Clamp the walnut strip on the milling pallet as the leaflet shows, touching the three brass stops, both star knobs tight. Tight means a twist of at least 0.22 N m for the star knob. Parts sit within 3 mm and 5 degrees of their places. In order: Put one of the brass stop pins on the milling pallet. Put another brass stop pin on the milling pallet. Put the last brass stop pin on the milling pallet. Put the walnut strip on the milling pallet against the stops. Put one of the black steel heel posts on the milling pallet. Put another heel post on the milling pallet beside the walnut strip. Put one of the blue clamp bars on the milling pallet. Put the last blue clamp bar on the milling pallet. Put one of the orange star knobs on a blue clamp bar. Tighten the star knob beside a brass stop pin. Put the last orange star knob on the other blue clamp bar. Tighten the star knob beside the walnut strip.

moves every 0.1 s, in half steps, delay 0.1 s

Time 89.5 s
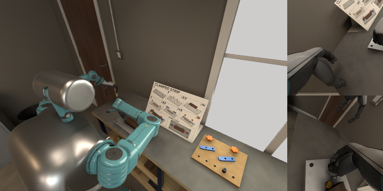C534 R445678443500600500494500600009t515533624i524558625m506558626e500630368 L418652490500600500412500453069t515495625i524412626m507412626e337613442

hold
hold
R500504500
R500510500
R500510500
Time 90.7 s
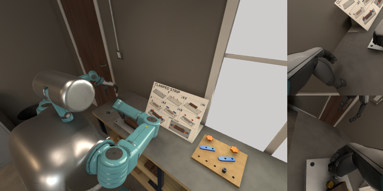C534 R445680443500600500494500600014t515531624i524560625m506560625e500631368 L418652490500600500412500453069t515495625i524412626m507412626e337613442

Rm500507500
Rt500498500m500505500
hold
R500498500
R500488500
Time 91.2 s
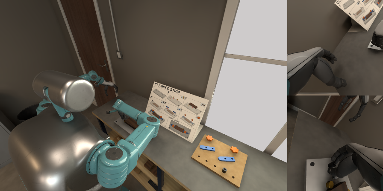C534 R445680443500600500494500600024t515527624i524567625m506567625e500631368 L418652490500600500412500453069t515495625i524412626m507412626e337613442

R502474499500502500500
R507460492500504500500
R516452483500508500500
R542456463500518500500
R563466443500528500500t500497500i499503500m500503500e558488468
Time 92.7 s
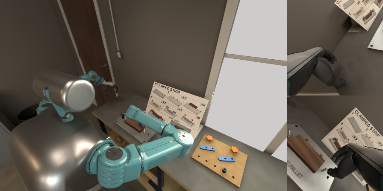C534 R494665401500600501562500578030t515524624i523570625m506570625e534628334 L418652490500600500412500453069t515495625i524412626m507412626e337613442

R590502429498538501500e532492418
R590502429498538501500e527488417
R590502431499538498500
R590502431499536498500
R591504433499536498500
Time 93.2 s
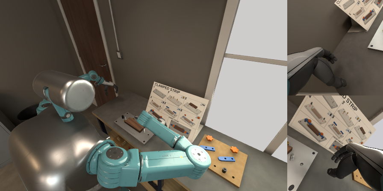C534 R518666382500600500585500553030t515524624i523570625m506570625e541625311 L418652490500600500412500453069t515495625i524412626m507412626e337613442

R591504433500538500500
R592504435500538500500
R592504435497538499500e499472428
R592504435497538499500e497470432
R593504436500536500500e492472437
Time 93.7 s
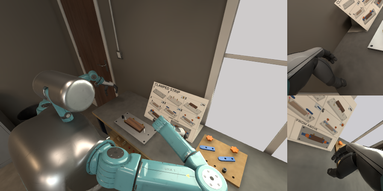C534 R542667365500600500598500521030t515524624i523570625m506570625e541619290 L418652490500600500412500453069t515495625i524412626m507412626e337613442

R593506436500536500500
R593506436499538498500
R594506438499538498500
R594506438500536500500
R594508438500536500500
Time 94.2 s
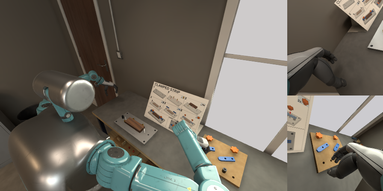C534 R567668348499600500599501487030t515524624i523570625m506570625e539614278 L418652490500600500412500453069t515495625i524412626m507412626e337613442

R595510440501536497500
R592510444501536497500
R584510448499532498500
R565512460499524498500
R545512474499516498500
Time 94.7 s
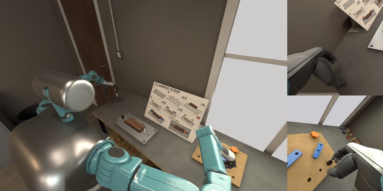C534 R590671334500600500591500459030t515524624i523570625m506570625e538614277 L418652490500600500412500453069t515495625i524412626m507412626e337613442

R523506488500510500500
hold
hold
hold
R500514500
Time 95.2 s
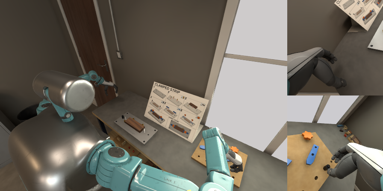C534 R592672333500600500589500455030t515524624i523570625m506570625e539614278 L418652490500600500412500453069t515495625i524412626m507412626e337613442

R500528500
R500534500
R500532500
R500526500
R500518500
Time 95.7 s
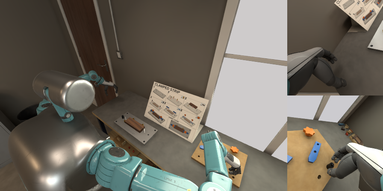C534 R593679333500600500589500455030t515524624i523570625m506570625e539616279 L418652490500600500412500453069t515495625i524412626m507412626e337613442

R500510500
hold
hold
Rt500503500i500498500m500497500
Rt500505500i500496500m500495500
Rt500505500m500495500
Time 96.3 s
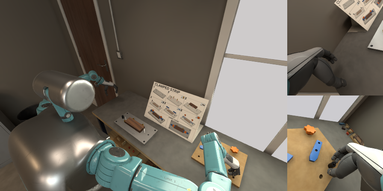C534 R593681333500600500589500455026t515526624i523568625m506567625e539617279 L418652490500600500412500453069t515495625i524412626m507412626e337613442

Rt500504500i500496500m500495500
Rt500504500i500496500m500495500
Ri500496500m500495500
Rt500504500i500495500m500495500
Rt500504500i500495500m500495500
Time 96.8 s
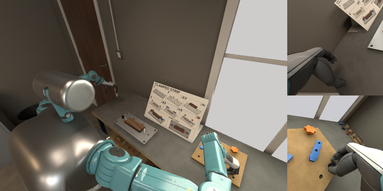C534 R593681333500600500589500455014t515532624i523562625m506560626e539617279 L418652490500600500412500453069t515495625i524412626m507412626e337613442

Rt500499500i500495500m500497500
Ri500495500m500500499
Rt500505499i500499500m500497499
Rt501511497i500499499m500496498
R500498500t501512497
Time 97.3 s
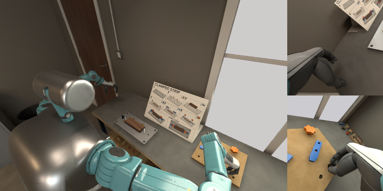C534 R593681333500600500589500455012t515531625i524558626m506558626e539617279 L418652490500600500412500453069t515495625i524412626m507412626e337613442

R500492500t500510497i499497498m500496498
R500484500i499496499m500495498
R500476500i499495499m500494498
R496470502499498498500
R480468515500492500500e500486496
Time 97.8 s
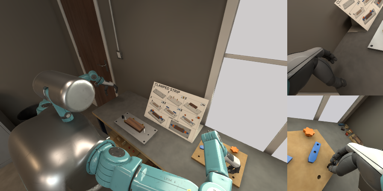C534 R592676333500600500589500455010t516533624i524559626m506559626e539616279 L418652490500600500412500453069t515495625i524412626m507412626e337613442

R462470526500484500500t500509497e500486496
R440476540500476500500t501510497m500494497e499488494
R423482551500470500500
R415486557500468500500t501511497i499495498
R411490559500466500500t500512497m499493497
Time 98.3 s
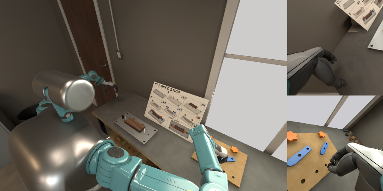C534 R576670344501600500597499476010t516533624i524559626m507558626e538613278 L418652490500600500412500453069t515495625i524412626m507412626e337613442

R411494559501466502500
R413496558501466502500
R412496561499466503500
R412496561498466501500
R412498561500466500500e510516546
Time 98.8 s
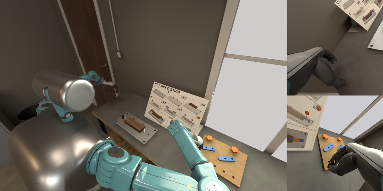C534 R552669359500600500600500507010t516534624i524559625m506558626e540618285 L418652490500600500412500453069t515495625i524412626m507412626e337613442

R411500559501466502500
R413500558501466502500
R413500558500466500500
R411502559500466500500
R411502559500466500500e497522573
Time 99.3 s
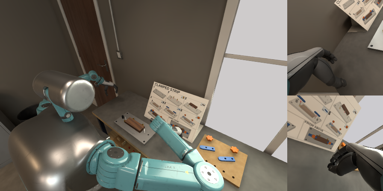C534 R529669375501600500593499537010t516534624i524559625m506558626e541624301 L418652490500600500412500453069t515495625i524412626m507412626e337613442

R411502559500466500500e494518575
R412504561501466502500e488518578
R412506561499466503500
R415506557498466501500
R423506551500470500500
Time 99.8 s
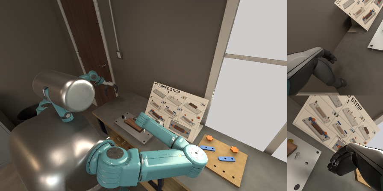C534 R506670391500600499577500564010t516534624i524559625m506558626e538629322 L418652490500600500412500453069t515495625i524412626m507412626e337613442

R436508542503474501500
R456512529501482502500
R475514517500490500500
R490510507500496500500
R496502502
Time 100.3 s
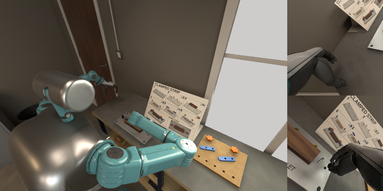C534 R495673398500600500567500574010t516534624i524559625m506558626e534632331 L418652490500600500412500453069t515495625i524412626m507412626e337613442

hold
hold
hold
R499516498e503500496
R501530497
R502528499
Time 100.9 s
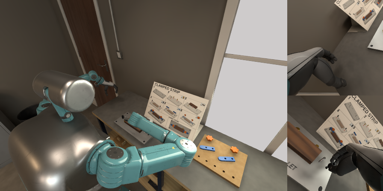C534 R495676397500600500567500575010t516534624i524559625m506558626e534633330 L418652490500600500412500453069t515495625i524412626m507412626e337613442

R500518500
R498510501
hold
hold
hold
R502504499
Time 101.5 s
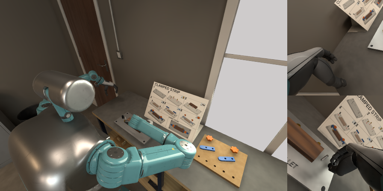C534 R495678397500600500567500574010t516534624i524559625m506558626e533634330 L418652490500600500412500453069t515495625i524412626m507412626e337613442

R503510501
R503510501i499494498
R500506500t501509497i499495498m500495498
Rt500503499i500499499m500499499
Rt500499500i500501500m500501500
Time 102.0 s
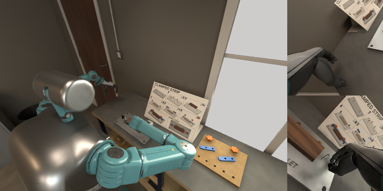C534 R495680397500600500567500574010t516533624i524559625m506558626e533635329 L418652490500600500412500453069t515495625i524412626m507412626e337613442

Rt500499500i500502500m500502500
Rt500498500i500502500m500502500
Rt500498500i500503500m500503500
Rt500495500i500506500m500507500
hold
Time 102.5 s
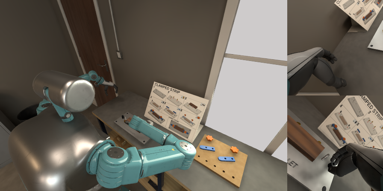C534 R495680397500600500567500574018t516530625i524563625m506562626e533635329 L418652490500600500412500453069t515495625i524412626m507412626e337613442

Rt500497500
hold
R500498500
R500488500
R502476499
R507464496500502500500
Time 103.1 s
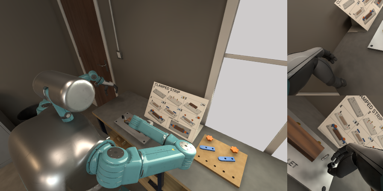C534 R495678397500600500567500574025t515527625i524566625m506567626e533634329 L418652490500600500412500453069t515495625i524412626m507412626e337613442

R520458492500504500500
R548464480500512500500
R575476466500518500500t500498500i500502500m500502500e528470441
R593484457500522500500t500492500i500508500m500508500
R598488454500524500500t500487500i500513500m500513500
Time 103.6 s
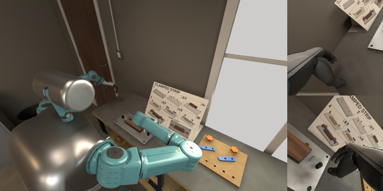C534 R507670392500600500574500568026t515526625i524567625m506568626e539627318 L418652490500600500412500453069t515495625i524412626m507412626e337613442

R598494454500524500500t500483500i500517500m500516500
R599496456500524500500t500482500i500518500m500518500
R598498454500524500500t500481499i499517500m500518499
R598500454499524498500t500483500i500518500m500518500e505472435
R600500453499524498500t500485499i500514499m500514499
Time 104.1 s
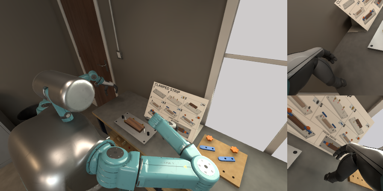C534 R531669381500600500586500552070t515505625i524590625m506590626e542623302 L418652490500600500412500453069t515495625i524412626m507412626e337613442

R599502456500526500500m500509500
R599502456500526500500
R598504454500524500500
R600504453501524497500
R600504453501524497500
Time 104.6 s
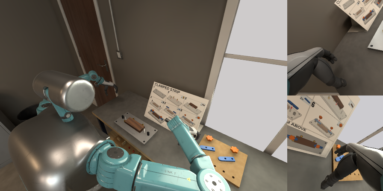C534 R560669368500600500596500529096t515490624i524604624m506604625e541617286 L418652490500600500412500453069t515495625i524412626m507412626e337613442

R598504454500524500500
R599506456500524500500
R599508456499524498500e500492496
R596508455499524498500
R593508457500522500500
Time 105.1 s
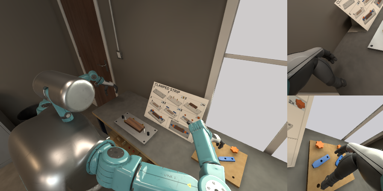C534 R586671356500600500600500507096t515490624i524604624m506604625e540615284 L418652490500600500412500453069t515495625i524412626m507412626e337613442

R584512462502520499500
R564512472501516497500
R544512480499512498500
R522508491
hold
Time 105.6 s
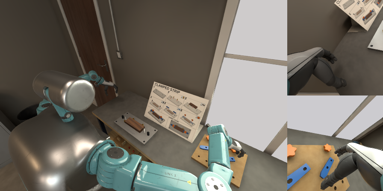C534 R603674348499600500600501492096t515490624i524604624m506604625e541617287 L418652490500600500412500453069t515495625i524412626m507412626e337613442

hold
hold
R500514500
R498528501500502500500
R499534503
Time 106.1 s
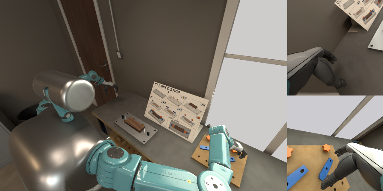C534 R604676348500600500600500492096t515490624i524604624m506604625e541618288 L418652490500600500412500453069t515495625i524412626m507412626e337613442

R499530503
R500524500
R499518498
R500510500
hold
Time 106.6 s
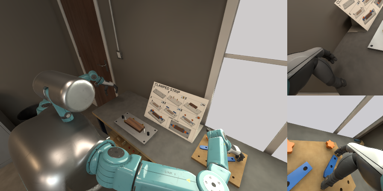C534 R603682348500600500600500491096t515490624i524604624m506604625e541620289 L418652490500600500412500453069t515495625i524412626m507412626e337613442

R500500500
Rt500505501i500494501m500498500
Rt500507501i500492501m500495500
hold
Rt500504500i500495500m500495500
Rt500504500i500495500m500495500
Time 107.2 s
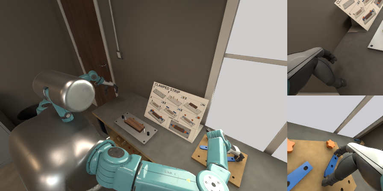C534 R603682348500600500600500492086t515497625i524596625m506600625e541620289 L418652490500600500412500453069t515495625i524412626m507412626e337613442

Ri500495500m500495500
Rt500499500i499500500m500495500
Ri500501500m500495500
Rm500495500
Rm500495500
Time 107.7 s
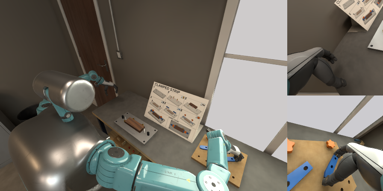C534 R604682348500600500600500492083t515496624i524595625m506593625e541620289 L418652490500600500412500453069t515495625i524412626m507412626e337613442

Rt500504500i500498500m500499500
Rt500510501i499495501m500498500
Rt500516502i499493501m500495500
Rt500514502m500494500
R500498500t500514501i500492500m500492499
R500490500t500513501m500492500
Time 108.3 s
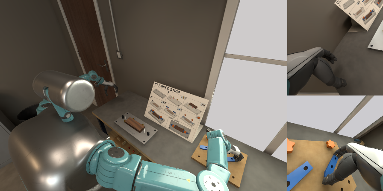C534 R603682348500600500600500492079t515499625i524593626m506593625e541620289 L418652490500600500412500453069t515495625i524412626m507412626e337613442

R495480503502498499500
R479476506502492499500i500494501
R461476511500484500500
R438480519498474501500
R421480525500468500500
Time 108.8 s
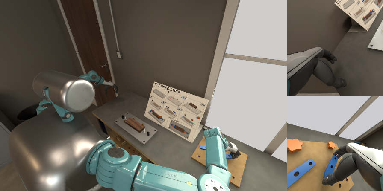C534 R596677351500600500600500503079t515498625i524593626m506593625e540617284 L418652490500600500412500453069t515495625i524412626m507412626e337613442

R412484530500464500500
R408486531500462500500
R407488534499460503500
R410488535499460503500
R410490535500460500500e498490492
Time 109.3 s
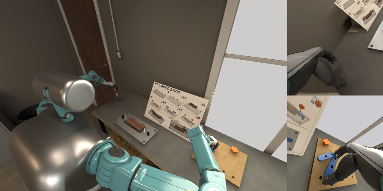C534 R572673359500600500593500537079t515498625i524592626m506592625e538615278 L418652490500600500412500453069t515495625i524412626m507412626e337613442

R411492537500462500500e501492497
R412492539501462502500
R411494541499460503500
R411494541498460501500
R414492542500462500500
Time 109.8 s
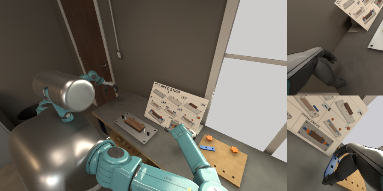C534 R548671369501600500574500567079t515498625i524592626m506592625e539615280 L418652490500600500412500453069t515495625i524412626m507412626e337613442

R415492544501462502500
R416494543501462502500
R417494545500462500500
R416494546500460500500e509512552
R416494547500460500500
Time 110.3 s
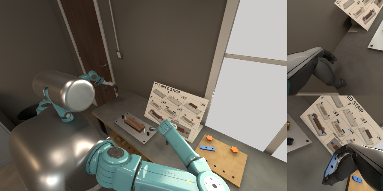C534 R528669380501600500550499587079t515498625i524592626m506592625e541619288 L418652490500600500412500453069t515495625i524412626m507412626e337613442

R417494549501462502500
R420496550499462503500
R420496550498462501500
R419496553500462500500
R420494555500462500500
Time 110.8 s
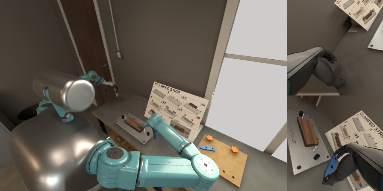C534 R504668394501600500513500599079t515498625i524592626m506592625e541624309 L418652490500600500412500453069t515495625i524412626m507412626e337613442

R422496554501460502500e489504575
R423496555501460502500
R424496557502462499500
R424496557502462499500
R425498559501462502500
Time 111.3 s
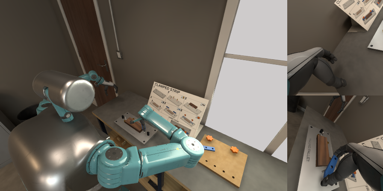C534 R483667409501600500477500597079t515498625i524592626m506592625e536626330 L418652490500600500412500453069t515495625i524412626m507412626e337613442

R426498561501462502500
R426496561500462500500
R426496563500462500500
R427498564501462502500e447490577
R429500563503462501500
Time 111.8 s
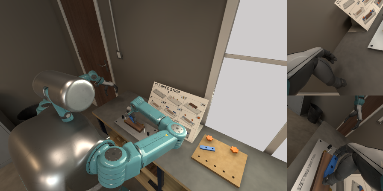C534 R464667425500600499445501583079t515498625i524592626m506592625e524625351 L418652490500600500412500453069t515495625i524412626m507412626e337613442

R434502561502464499500
R442502554502468499500
R457506540501478502500t501514501i499493500
R474510524501488502500
R489508510502494499500
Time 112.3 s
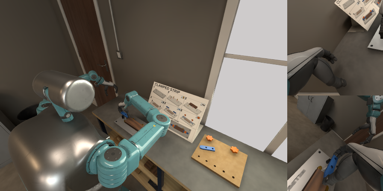C534 R451668437500600500426500568079t515498625i524592625m506592625e510625364 L418652490500600500412500453069t515495625i524412626m507412626e337613442

R497502504502498499500
hold
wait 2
R498508501500498500500
R498514501500494500500
R498516501
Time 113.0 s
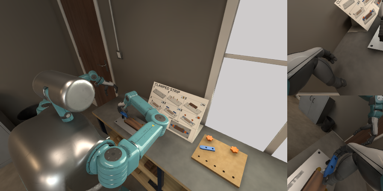C534 R450669438500600500425500566079t516498625i524592625m506592625e509625364 L418652490500600500412500453069t515495625i524412626m507412626e337613442

R500516500
R500516500
R500516500
R500516500
R500514500
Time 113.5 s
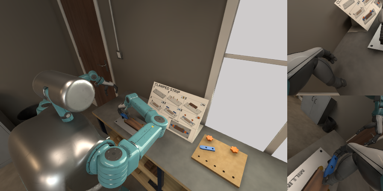C534 R450674438500600500424500565079t516498625i524592625m506592625e508628364 L418652490500600500412500453069t515495625i524412626m507412626e337613442

R500508500
hold
hold
R500502500
R500506500t500510501i500495501m500495500
Rt500503500i500498500m500498500
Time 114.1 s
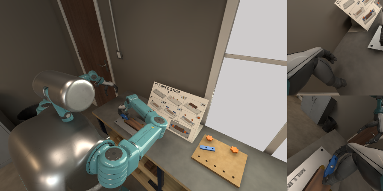C534 R450676438500600500424500565079t516498625i524592625m506592625e508629364 L418652490500600500412500453069t515495625i524412626m507412626e337613442

Rt500499500i500501500m500501500
Rt500499500i500501500
Rt500498500i500502500m500502500
Rt500498500i500503500m500503500
Rt500496500i500506500m500506500
Rt500497500i500506500m500506500
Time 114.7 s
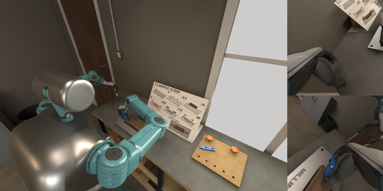C534 R450676438500600500424500565088t515494624i524597625m506596626e508629364 L418652490500600500412500453069t515495625i524412626m507412626e337613442

Rt500499500
hold
R500498500
R500488500
R502476499
R515470490500504500500
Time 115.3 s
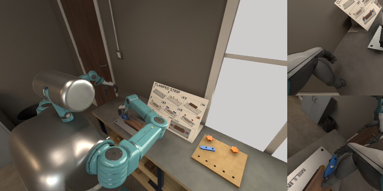C534 R450675438500600500424500565093t516493624i524601625m506600626e508629364 L418652490500600500412500453069t515495625i524412626m507412626e337613442

R531472477500508500500t500503500i500497500m500498500e538482478
R554474461500514500500t500508500i500491500m500492500e558484459
R573478449498518501500t500512500i500488500m500489500e567488443
R583482444498520501500t499511500i500489500m500489500e570492430
R587486442500522500500t499511500i500489500m500488500
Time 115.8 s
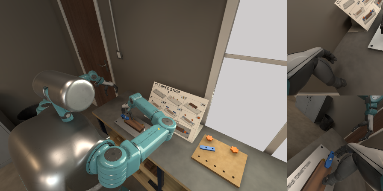C534 R461668431500600501430500572078t516500625i524593626m506594626e520625356 L418652490500600500412500453069t515495625i524412626m507412626e337613442

R589488441500522500500t500511500i500488500m500488500
R591490442498522501500t500511500i500489500m500488500
R591492442498522501500t500510500i500495500m500493500
R591494442498522501500t500503500i500495500m500495500
R591494444500522500500t500502500m500496500e534484413
